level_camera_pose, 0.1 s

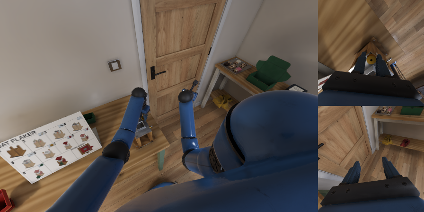R 231 618 620, 39 57 72, 88 0 -47, 64. L -109 695 464, 0 100 0, 91 0 -42, 31. Base. Camera 864, 0 78 63, 100 0 0
R558655405539557572588500453064 L473674366500600500591500458031 B500500500

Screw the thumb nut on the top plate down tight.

R558654405 L473673366500600500592500462020
